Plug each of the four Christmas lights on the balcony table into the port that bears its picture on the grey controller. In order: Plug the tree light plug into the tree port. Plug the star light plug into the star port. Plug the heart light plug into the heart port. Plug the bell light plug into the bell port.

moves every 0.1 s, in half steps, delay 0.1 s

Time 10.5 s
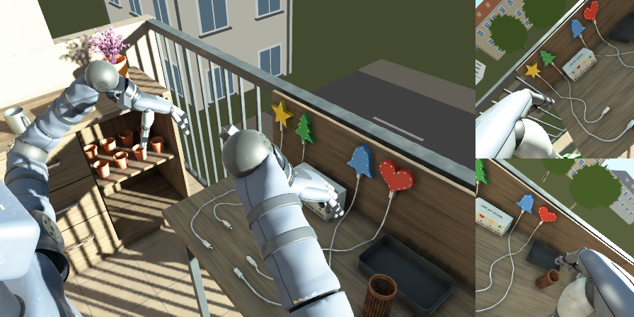C538 R518631376500600500589500546096t515488623i521606624m504606625r487607622l472604602e517615294 L442637460500600500411500454096t515512623i521394624m504394625r487393622l472396602e355636449

hold
R500496500 L500496500
R500488500e500488500 L500488500e500488500
R500476500e500476500 L500476500e501478501
R499466499e500466500 L499466499e500466500
R499456499e499460501 L499456499e499454499
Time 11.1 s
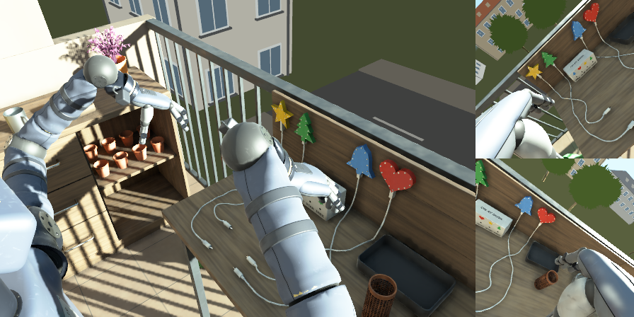C538 R519627377500600500589500546096t515488623i521606624m504606625r487607622l472604602e517612294 L442633460500600500411500454096t515512623i521394624m504394625r487393622l472396602e355633449

R500450500e499454501 L501450499e496444499
R500452500e500454500 L501450499e499448499
R499458499e500458500 L500458500e500460500
R500460500e500460500 L500460500e501464501
R501458499e500458500 L500458500e500458500
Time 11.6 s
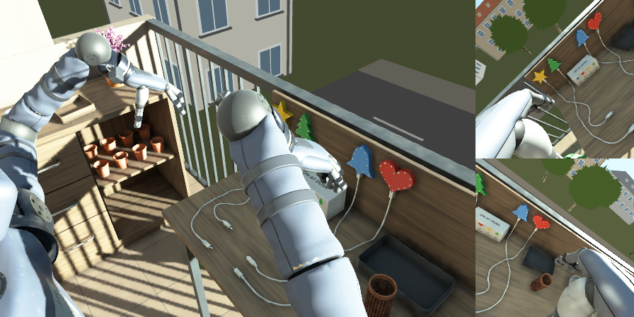C538 R518613376500600500589500546096t515488623i521606624m504606625r487607622l472604602e517598294 L442620460500600500411500454096t515512623i521394624m504394625r487393622l472396602e355617448

R500460500e500460500 L500458500e500460500
R499460499e500460500 L500460500e500462500
R500460500e500460500 L500460500e500460500
R500460500e500460500 L500460500e500460500
R500460500e500460500 L500460500e500462500
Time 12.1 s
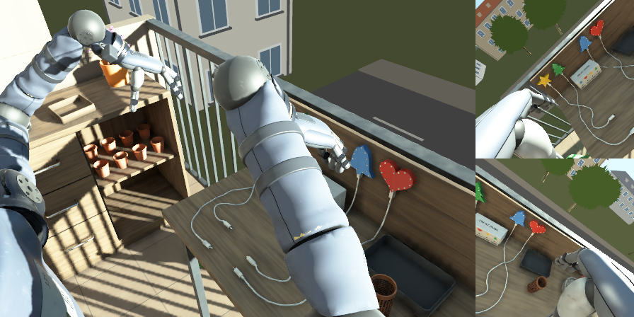C538 R518602377500600500589500546096t515488623i521606624m504606625r487607622l472604602e517587294 L442608460500600500411500454096t515512623i521394624m504394625r487393622l472396602e354606448

R500460500e500460500 L499460499e500460500
R501462499e500462500 L500462497e500462500
R499462499e500462500 L501462499e500462500
R499462499e500460500 L500462500e500462500
R500464500e500464500 L500464500e500466500
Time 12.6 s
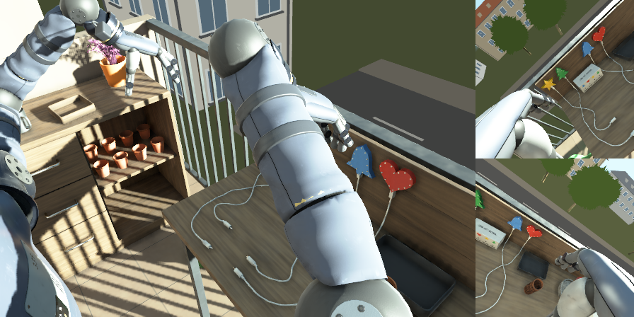C538 R518592376500600500589500546096t515488623i521606624m504606625r487607622l472604602e517578294 L442598460500600500411500454096t515512623i521394624m504394625r487393622l472396602e354597448

R501470499e501468499 L500470500e504476501
R500482500e503478497 L500482500e506490503
hold
hold
hold
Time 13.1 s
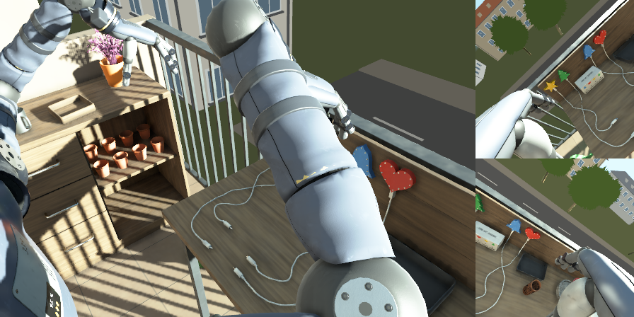C538 R518587377500600500589500546096t515488623i521606624m504606625r487607622l472604602e517571294 L442593460500600500411500454096t515512623i521394624m504394625r487393622l472396602e355592449

hold
hold
B501500498
B506500487
B513500469
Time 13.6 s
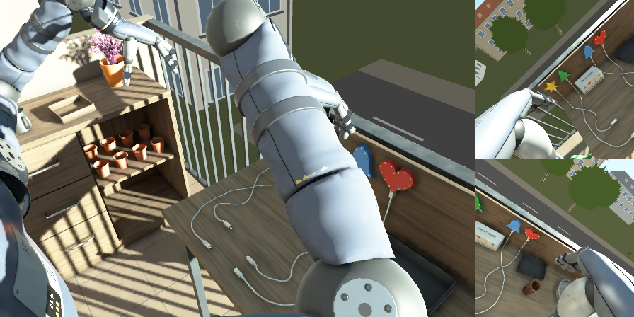C538 R519587376500600500589500545096t515488623i521606624m504606625r487607622l472604602e517571294 L442593460500600500411500455096t515512623i521394624m504394625r487393622l472396602e356592449

R508502497 L510500499 B520499453
B525499443
R512504495 B527499441
B525499444
B520499454
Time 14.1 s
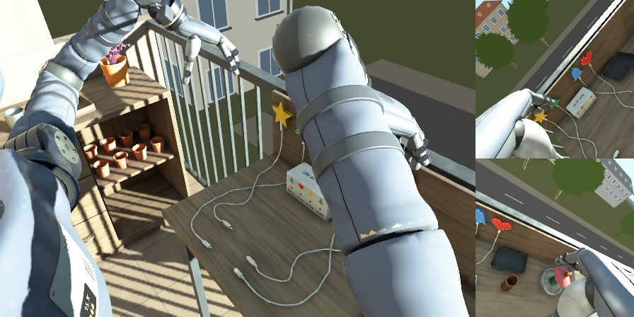C538 R541588356500600500596500527096t515488623i521606624m504606625r487607622l472604602e522571277 L482593453500600500404500473096t515512623i521394624m504394625r487393622l472396602e389591458

B513499470
L490498501
R491496504
L491498504
hold
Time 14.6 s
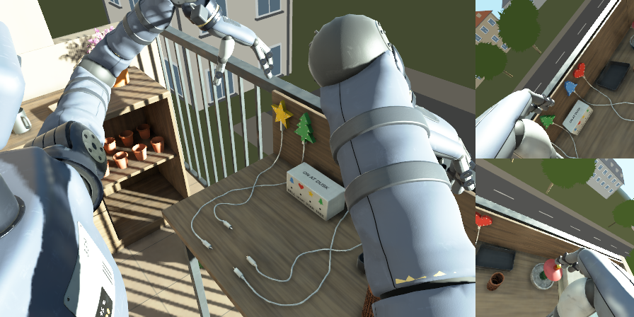C538 R547587348500600500598500520096t515488623i521606624m504606625r487607622l472604602e523571268 L495593449500600500402500480096t515512623i521394624m504394625r487393622l472396602e409591461

hold
hold
hold
hold
hold
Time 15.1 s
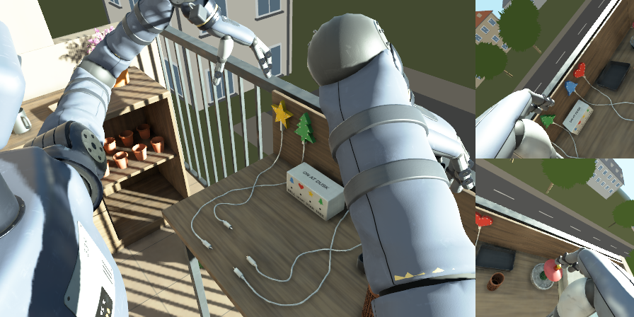C538 R547587348500600500598500520096t515488623i521606624m504606625r487607622l472604602e523571268 L495593449500600500402500480096t515512623i521394624m504394625r487393622l472396602e409592461

hold
hold
Li499500500m500508500r500502501
Li497500500m500530494r500525500l501510505
Li495500500m501553474r501555484l504540505
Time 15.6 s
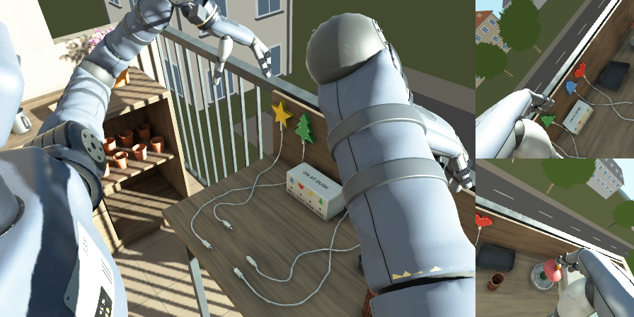C538 R547587348500600500598500520096t515488623i521606624m504606625r487607622l472604602e523571268 L495593449500600500402500480096t515512623i521394624m504399625r487395622l472396602e409592461

Li495500500m502551453r502559458l507562483
Lm502530457r502538446l506552457
Lr502513462l503524456
Ll500502473
Lr500500496l500500493
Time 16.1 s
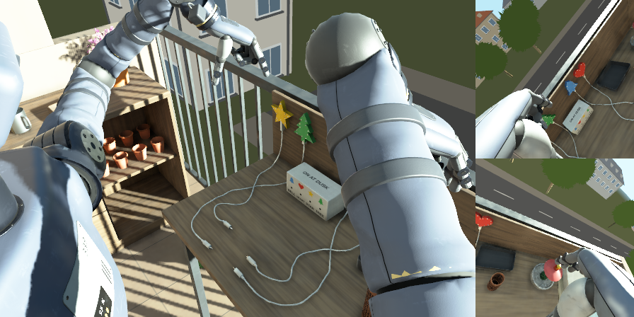C538 R547587348500600500598500520096t515488623i521606624m504606625r487607622l472604602e523571268 L495593449500600500402500480072t515512623i515395624m506456575r490460568l479462566e409592461

Ll501500498
Ll501500498
Ll501500498
Ll500500499
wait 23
L495516497500498500500t500498501i500506502
L489536496500494500500t500490501i500516500
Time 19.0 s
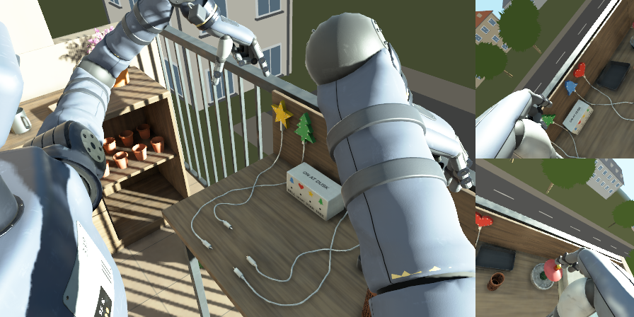C538 R547587348500600500598500520096t515488623i521606624m504606625r487607622l472604602e523571268 L495593449500600500402500480072t515512623i515395624m506457575r490460566l479461560e409592461

L482564492500492500500t500488501i500516498
L474588489498488499500t500487501i500511495e514628476
L469604486497484501500i501511484e472608468
L464608486499484502500i501511485e442582461
L465608489500484500500t500499497i501510489e440580451
